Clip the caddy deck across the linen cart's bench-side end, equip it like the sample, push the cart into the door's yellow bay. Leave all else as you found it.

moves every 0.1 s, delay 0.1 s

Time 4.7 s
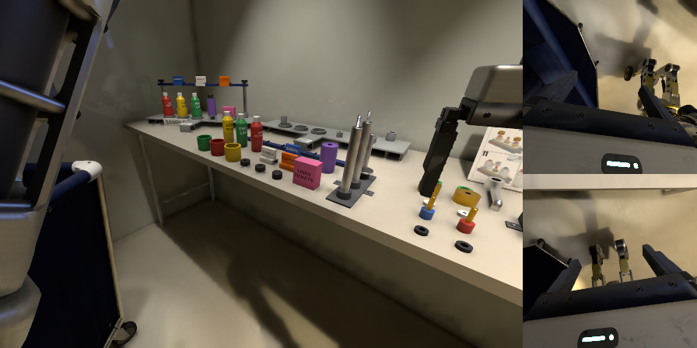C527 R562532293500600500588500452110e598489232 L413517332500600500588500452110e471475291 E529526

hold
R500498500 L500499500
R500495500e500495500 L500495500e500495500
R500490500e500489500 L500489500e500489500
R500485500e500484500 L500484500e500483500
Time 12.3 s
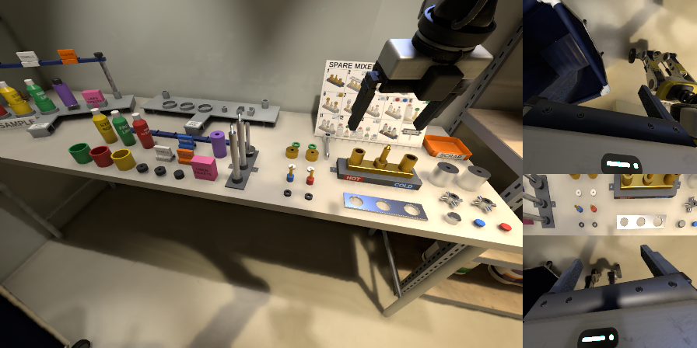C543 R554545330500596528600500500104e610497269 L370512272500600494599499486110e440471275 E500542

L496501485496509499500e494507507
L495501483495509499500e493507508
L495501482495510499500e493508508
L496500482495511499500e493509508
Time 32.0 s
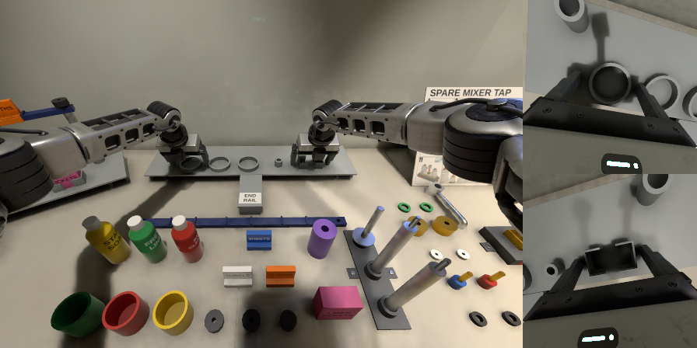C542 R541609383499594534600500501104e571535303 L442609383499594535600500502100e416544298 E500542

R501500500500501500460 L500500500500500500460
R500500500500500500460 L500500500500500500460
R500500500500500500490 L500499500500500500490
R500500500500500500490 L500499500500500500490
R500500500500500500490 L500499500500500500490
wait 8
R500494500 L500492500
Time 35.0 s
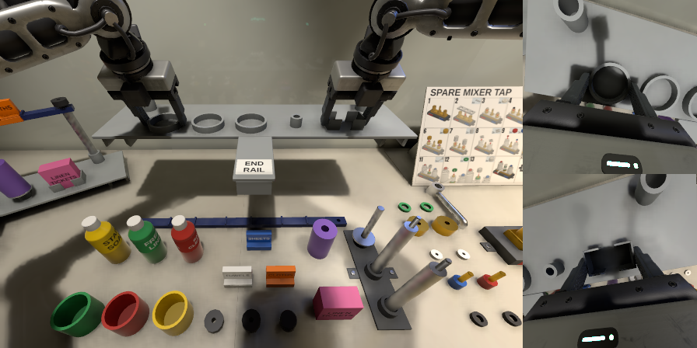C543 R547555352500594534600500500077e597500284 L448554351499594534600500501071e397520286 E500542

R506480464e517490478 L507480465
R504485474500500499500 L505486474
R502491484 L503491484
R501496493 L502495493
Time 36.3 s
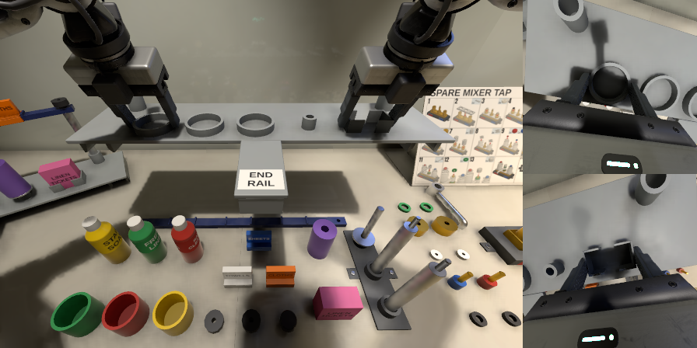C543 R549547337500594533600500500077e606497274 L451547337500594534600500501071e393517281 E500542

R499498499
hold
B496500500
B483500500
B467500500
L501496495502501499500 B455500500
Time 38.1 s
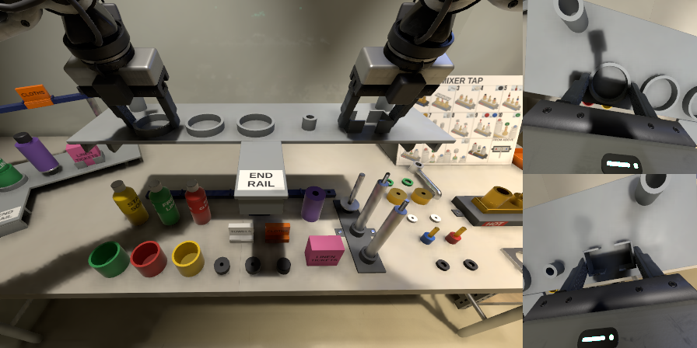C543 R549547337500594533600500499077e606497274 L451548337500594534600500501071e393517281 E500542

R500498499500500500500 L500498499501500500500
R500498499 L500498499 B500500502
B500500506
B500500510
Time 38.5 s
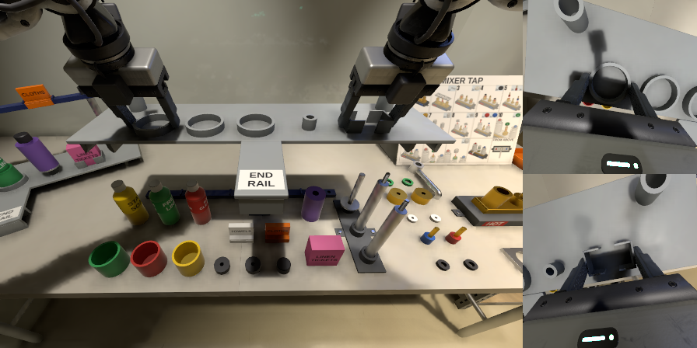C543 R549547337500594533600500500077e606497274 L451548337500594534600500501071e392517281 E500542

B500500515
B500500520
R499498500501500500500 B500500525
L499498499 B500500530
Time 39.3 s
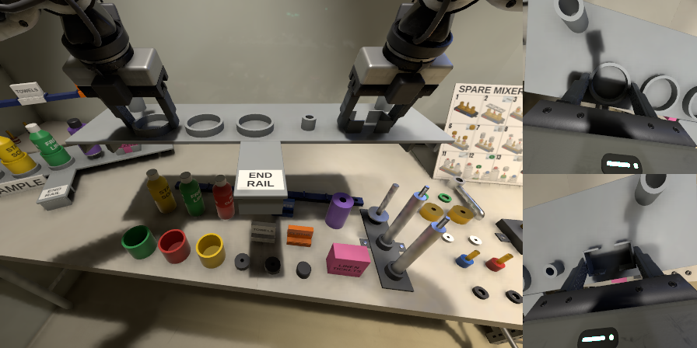C543 R549548337500594533600500500077e606497274 L450548337500594534600500501071e392517281 E500542

L500497499500500499500 B500500550
B500500555
B500500558
R499498499502500500500 L499498499 B500500561
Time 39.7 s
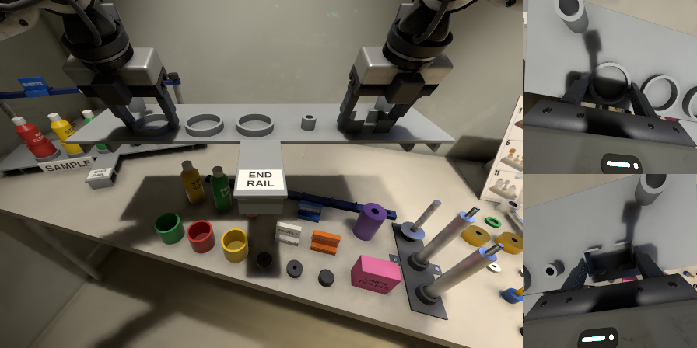C543 R549547337500594533600500500077e606497274 L450548337500594534600500501071e392517281 E500542

B500500564
B500500568
B500500571
B500500573
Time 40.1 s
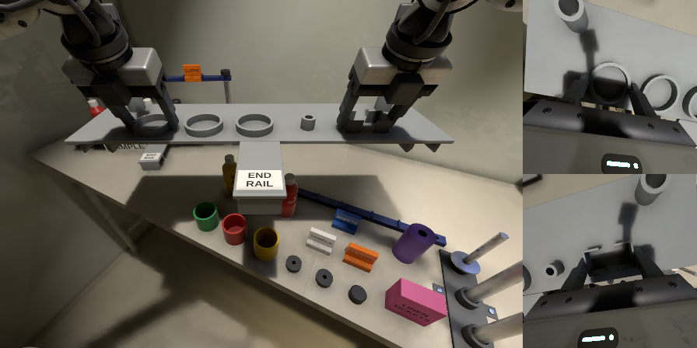C543 R549548337500594533600500500077e606497274 L450548337500594534600500501071e392517280 E500542

B500500575
B500500577
B500500580
B500500581
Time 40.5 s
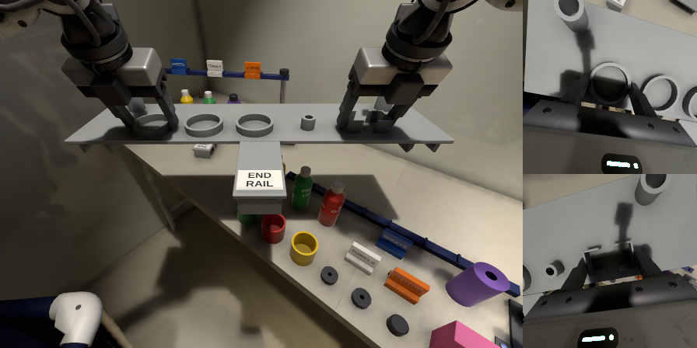C543 R549548337500594533600500500077e606497274 L450548337500594534600500501071e392517280 E500542

B500500582
L500497498 B500500584
R500497500501500499500 B500500585
B500500585
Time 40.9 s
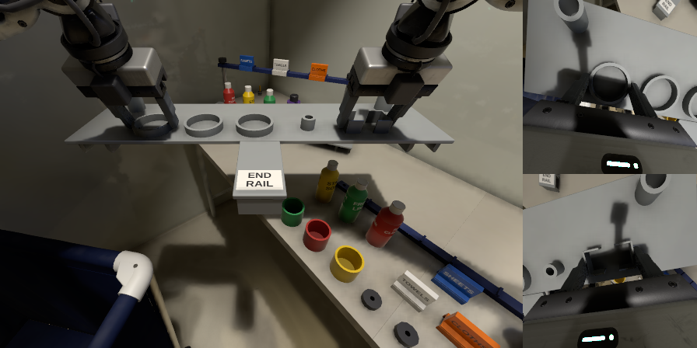C543 R549548337500594533600500500077e605497274 L450548337500594534600500501071e392517280 E500542

R500498499 B500500585
B500500585
B500500585
B500500585
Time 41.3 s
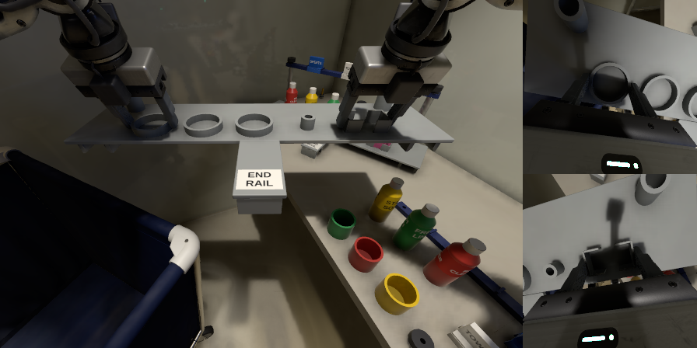C543 R549547337500594533600500500077e605497274 L450548337500594534600500501071e392517280 E500542

B500500584
B500500583
B500500582
B500500580
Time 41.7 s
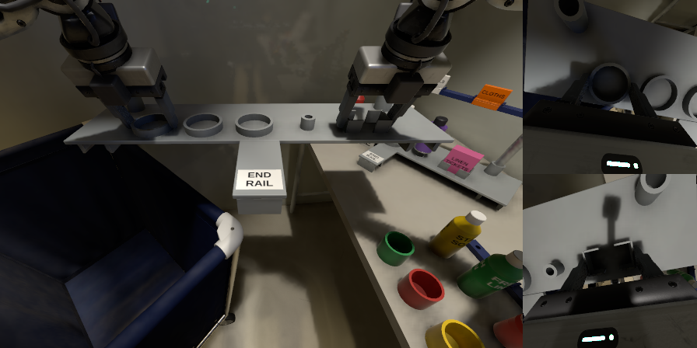C543 R549547337500594533600500500077e605497274 L450548337500594534600500501071e392517280 E500542

B500500578
R501498499 B500500576
B500500574
L501498499499500499500 B500500572
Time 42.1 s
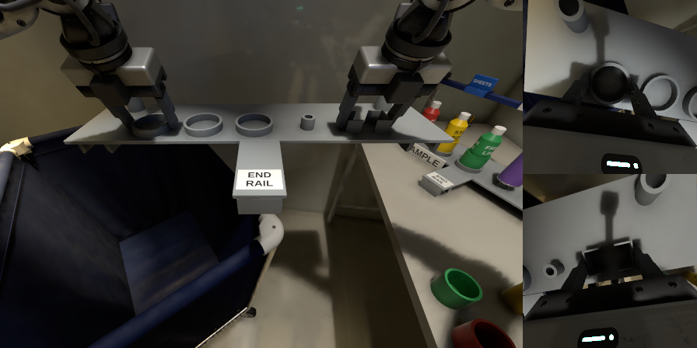C543 R549547337500594533600500500077e605497274 L450548337500594534600500501071e392517280 E500542

R501498499501500499500 B500500569
L500498499500500499500 B500500566
B500500563
B500500560
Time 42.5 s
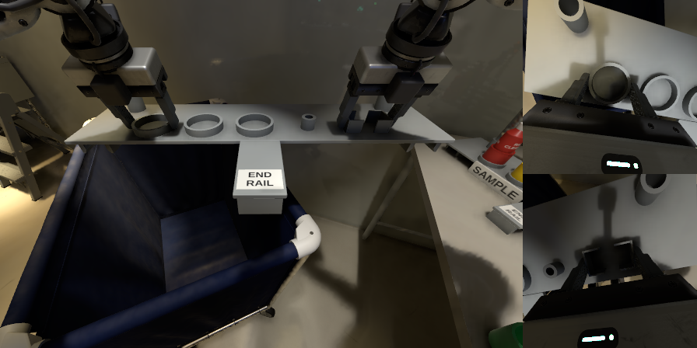C543 R549547337500595532600500500077e605497274 L450548337500594534600500501071e392517280 E500542

L501497499 B500500556
B500500552
B500500548
B500500544
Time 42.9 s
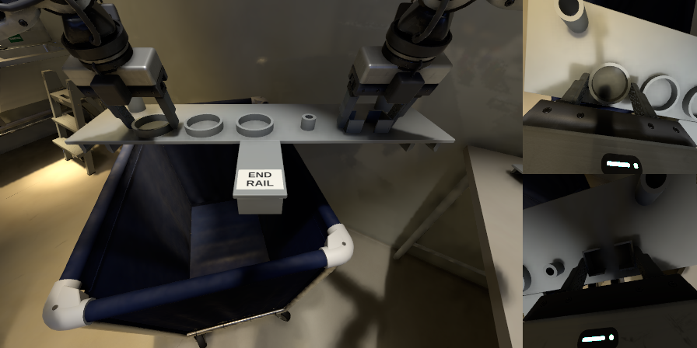C543 R549547337500595532600500500077e605497274 L450548337500594534600500501071e392517281 E500542

B500500540
B500500536
R501498499 B500500531
B500500527
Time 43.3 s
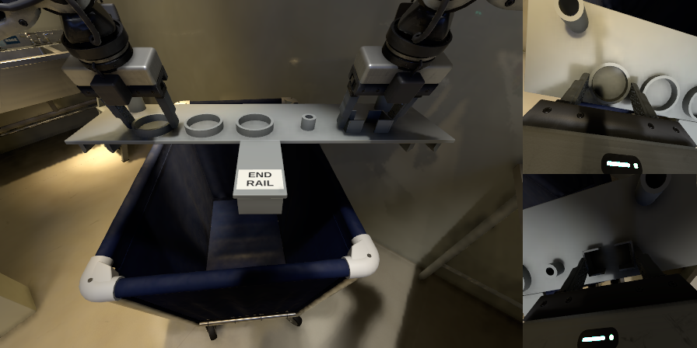C543 R549547337500595533600500500077e605497274 L450548337500594534600500501071e392517281 E500542

B500500522
R501498499501500499500 L501498499 B500500517
B500500513
B500500508
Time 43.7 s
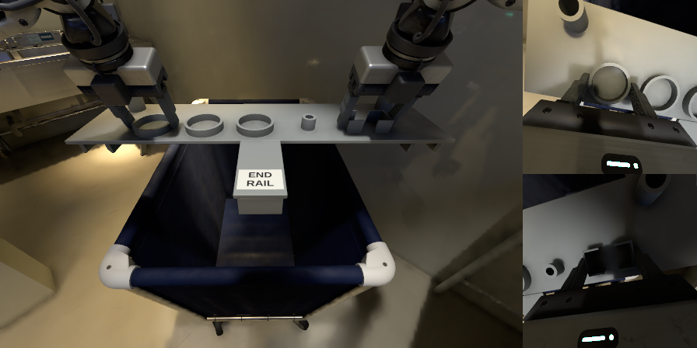C543 R549547337500595533600500500077e605497275 L450548337500594534600500501071e392517280 E500542

L501497500
hold
L501497499
hold
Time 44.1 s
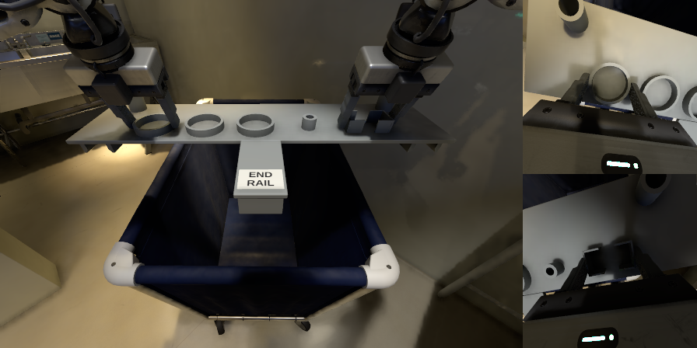C543 R549547337500595532600500499077e606497274 L451548337500594534600500501071e393517281 E500542

R500498499
hold
hold
R499504498500500499500 L499503498
R498511497 L498511497
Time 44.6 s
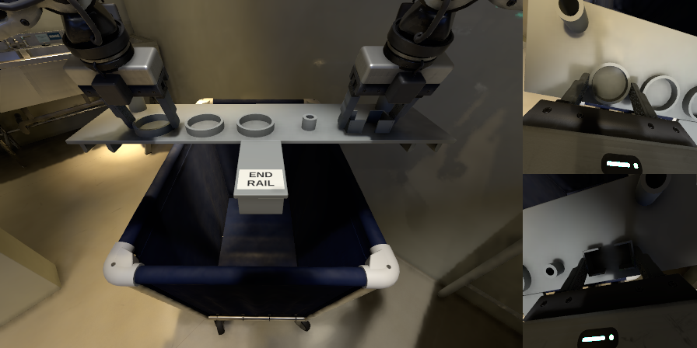C543 R549548337500595532600500499077e606497274 L450548337500594534600500501071e393517281 E500542

R496522495 L496522496
R494532493 L494531495
R493539491 L493538493
R493541491500501499500e500511508 L493541493501500499500
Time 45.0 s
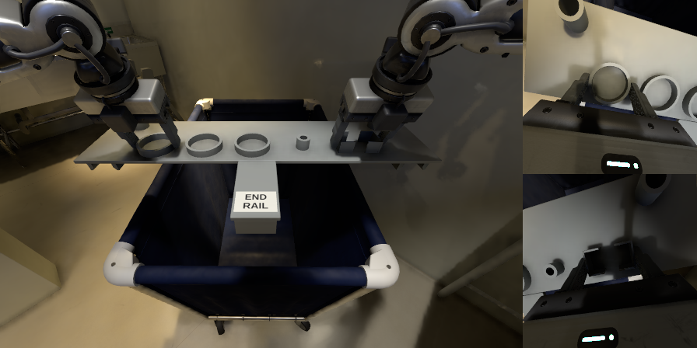C543 R547560335501595532600500499077e606500276 L448560335500594533600500500071e390522279 E500542

R494542492e497511510 L494542494
R495542493e496513511 L495541495
R496539494e496512510 L496538496
R497536495e496512510 L497535496
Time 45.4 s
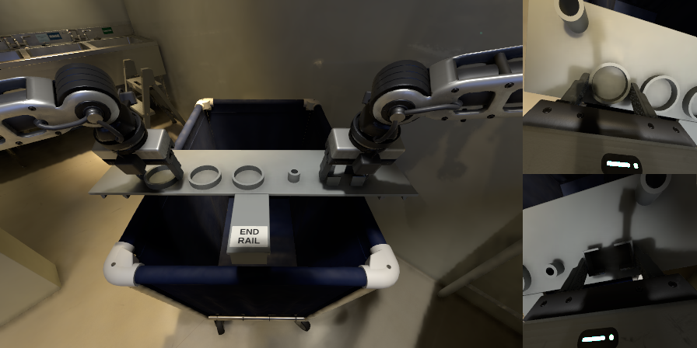C543 R545579332501595532600500498077e605506280 L446580333501594534600500499071e386529275 E500542

R498534497e496514510 L498533497
R499532498e496513509 L500531498
R500524498e498510506 L500523499
R500514498e498505504 L500513500
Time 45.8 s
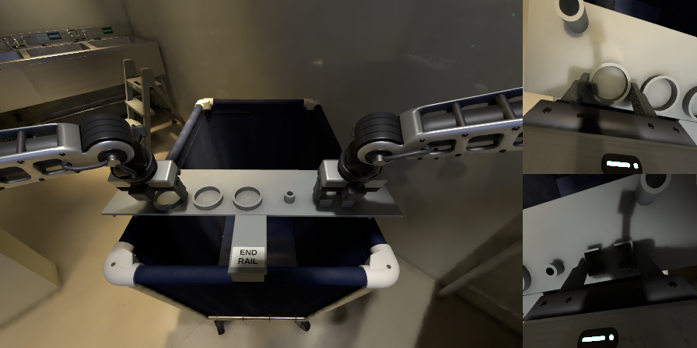C543 R544594331501595532600500498077e603512285 L445595332500594534600500499071e385535274 E500542

R500505499e499502502 L501504500
Re500499500 L501500499
hold
hold
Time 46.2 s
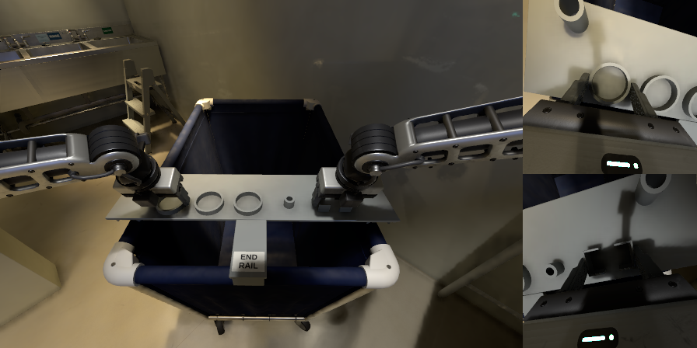C543 R544597331501595532600500498077e603514286 L445598332501594534600500499071e385537274 E500542

L500496500
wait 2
R500498499
hold
R500502500502500500500 L500501500502499500500
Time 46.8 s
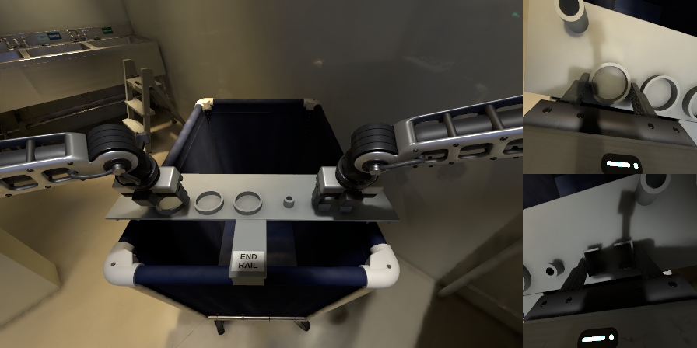C543 R544597331501595532600500498077e603514286 L445597332501594534600500499071e385537274 E500542

R500506500503499500500 L500505501503499500500
R500512500503499500500 L500512500
R500516499 L500516500502499500500
R500517499e503519502 L500517499
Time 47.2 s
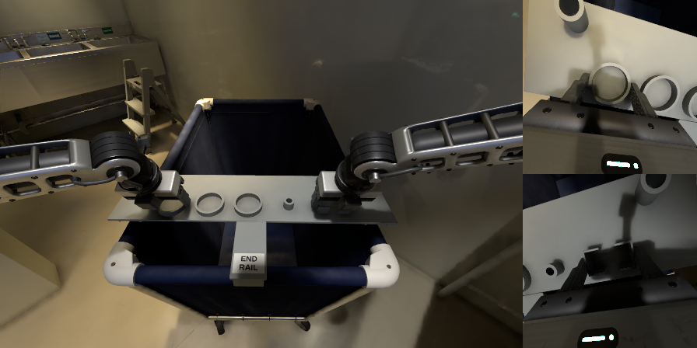C543 R544599331501594534600500498077e602516286 L445600333500593536600500499071e385538274 E500542

R499514499e502518502 L500513500
R500510499e501510501 L500509500
R500507498501499499500e500504501 L500507498
Re501502500
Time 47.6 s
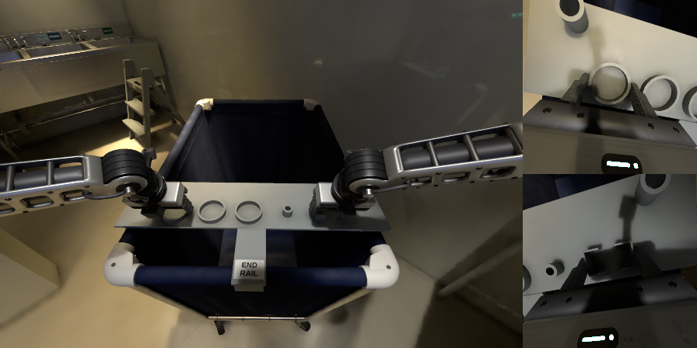C543 R544608331501594534600500498078e603523287 L445608333500593537600500499071e386541274 E500542

L500500498
hold
hold
R499503497 L500502498
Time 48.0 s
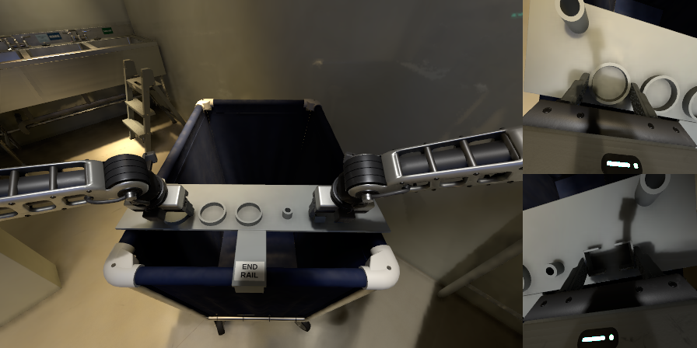C543 R544609331501593536600500498077e603524288 L445609333500593537600500499071e386542274 E500542

R499507497 L500506498
R500509497 L500508498
R499512497 L500511498499499500500
L500512498
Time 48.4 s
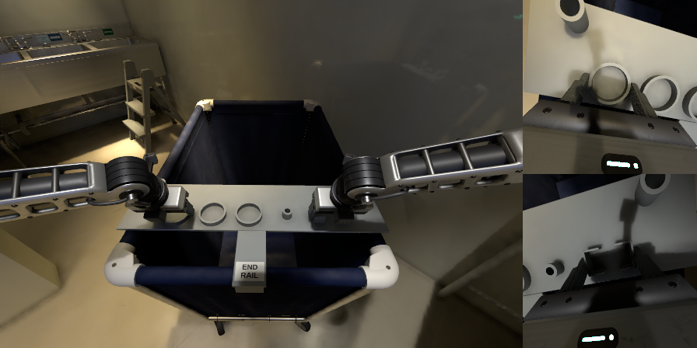C542 R544610332501593537600500498077e602525289 L445610334500592539600500499071e386543275 E500542

R499512496
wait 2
R499508496 L500507498
R499503497 L500503498
R499499497 L500499498
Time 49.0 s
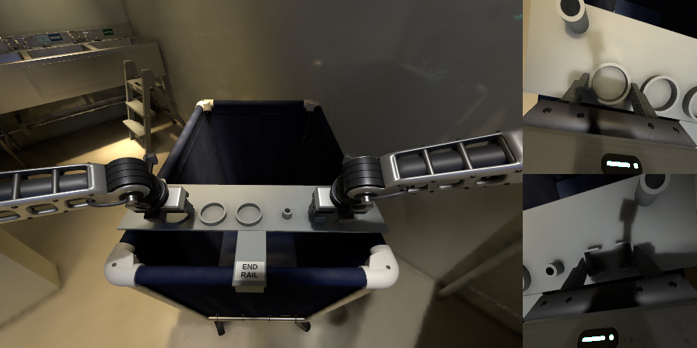C542 R544610332501593537600500498077e602525289 L445610334500592539600500500071e386543274 E500542

R499496497 L500495498
R499495497e499494500
Re500495500
hold
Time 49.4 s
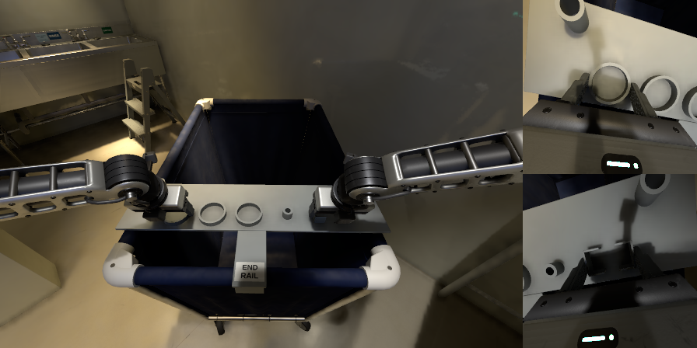C543 R544609331501593537600500498077e603524287 L445609333500593537600500500071e386542274 E500542

hold
hold
R499496497499500500520 L499496499500500500521
hold
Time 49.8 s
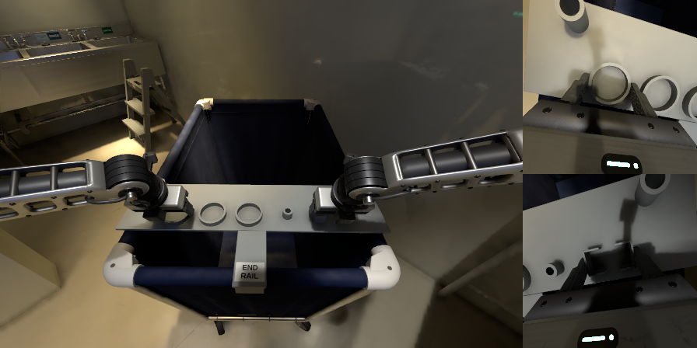C543 R544609331501593537600500498077e603524287 L445610333500593537600500500071e386542274 E500542

R501499498498500500500
hold
R501501500 L500501500
R500495499 L500497499
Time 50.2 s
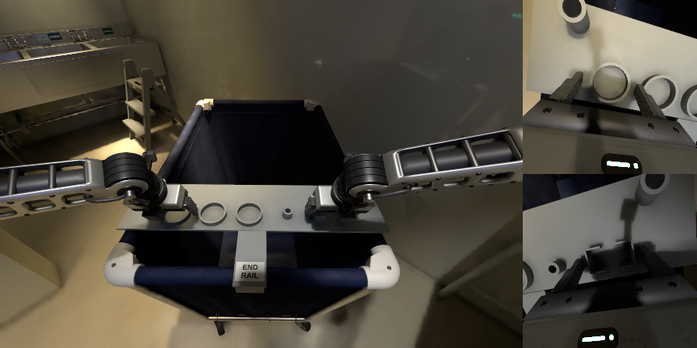C543 R544609331500593536600500498097e603524288 L445609333500593537600500500092e386542274 E500542

R500487499e500490498 L500492500
R500474500 L500485500
R500463501 L500478500
R500454501 L500472500e499487500
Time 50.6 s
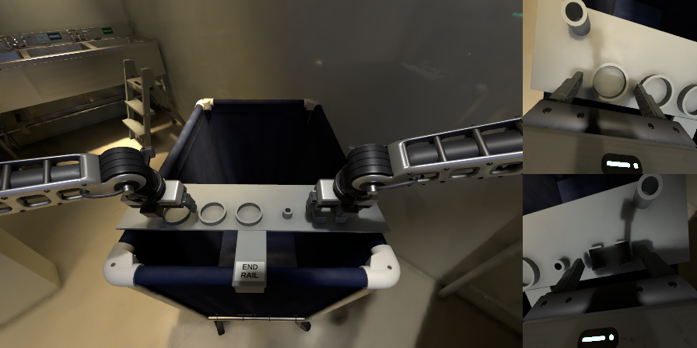C543 R544602331500593536600500498097e604519286 L445605333500593537600500500092e385540274 E500542

R501450501 L500468500e499485500
R500449501 L500467501e500485501
R500450501 L500468501
R500453501 L500471500
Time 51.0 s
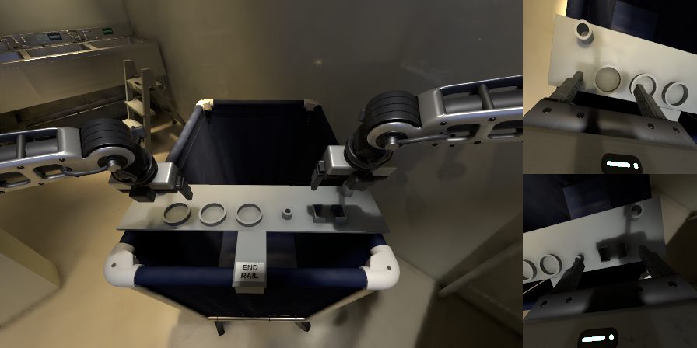C542 R544581332500593536600501498097e606510281 L445592333500593537600500500092e385535274 E500542

R500458501 L500475500
R500470501 L500482500
R500482501 L500490500
R500492501 L500495500
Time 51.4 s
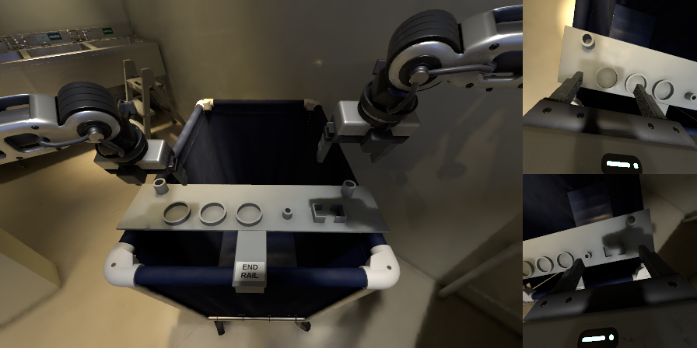C542 R544563332500593536600500498097e607504278 L445581333500593537600500500092e384531273 E500542

R500498500
hold
hold
hold
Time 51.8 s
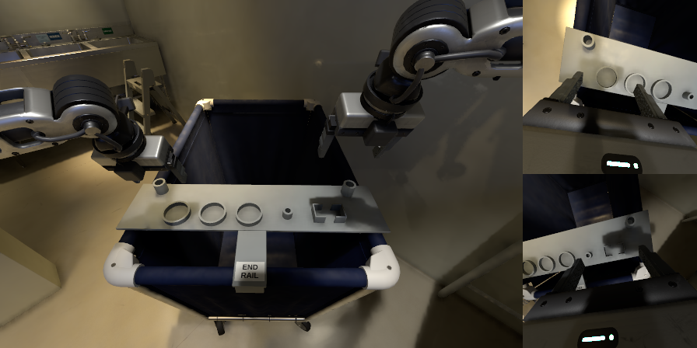C542 R544561332500593536600500498097e607503277 L445579333500593537600500500092e384530273 E500542

hold
R500501501 L500501501
R500501502 L499501501
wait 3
B500500499
B500500496
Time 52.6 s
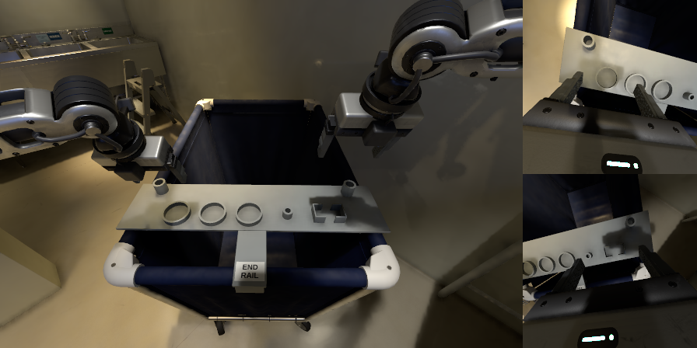C542 R544561332500593536600500498097e606503278 L445580333500593537600500500092e384530273 E500542

B500500491
B500500486
B500500481
B500500476
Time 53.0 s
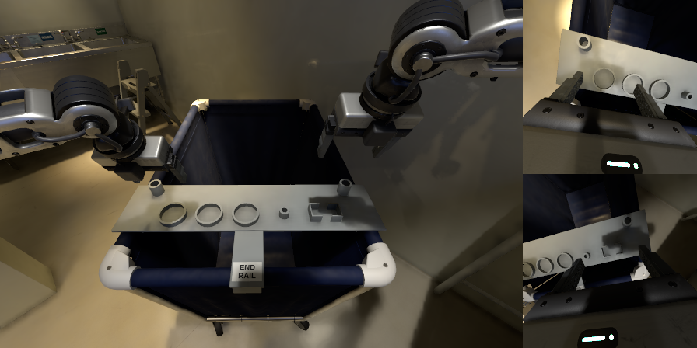C542 R544561332500593536600500498097e606503278 L445580333500593537600500500092e384530273 E500542

R501500500 L501500501 B500500472
B500500468
B500500463
B500500459
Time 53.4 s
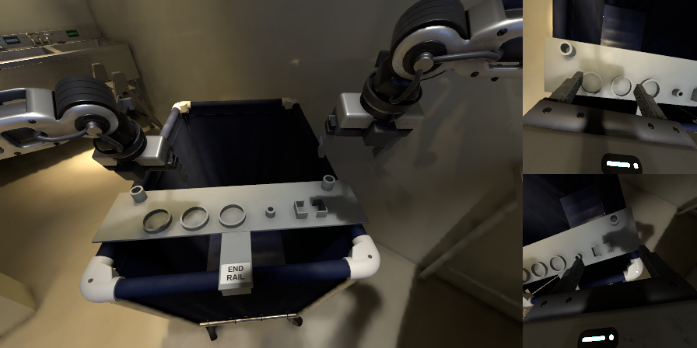C542 R544561332500593536600500498097e607503278 L445580333500593537600500500092e385530274 E500542

B500500455
B500500451
R501500499 L501500500 B500500447
B500500443
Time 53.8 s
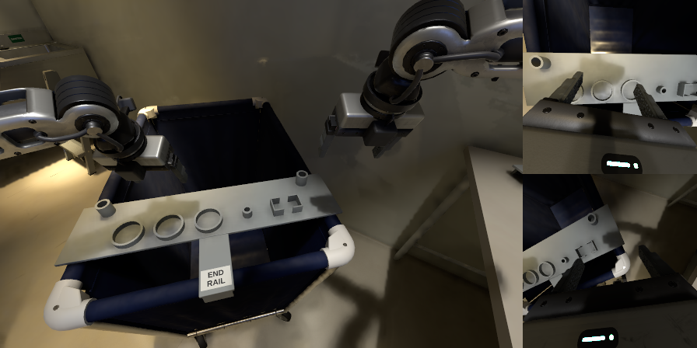C542 R544561332500593536600500498097e608503275 L445580333500593537600500500092e386530276 E500542

B500500440
B500500437
B500500434
B500500430
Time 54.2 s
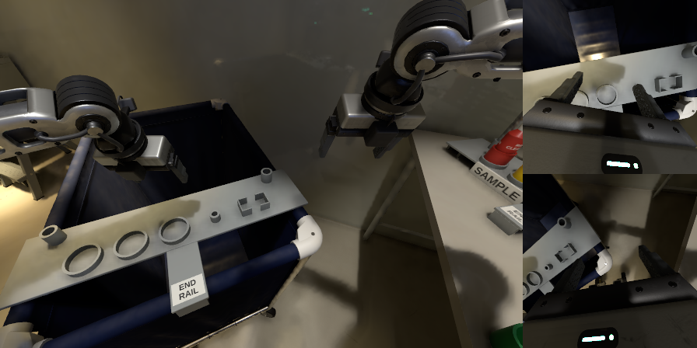C542 R544561332500593536600500498097e608503275 L445580333500593537600500500092e386530277 E500542

B500500428
B500500425
B500500423
B500500421
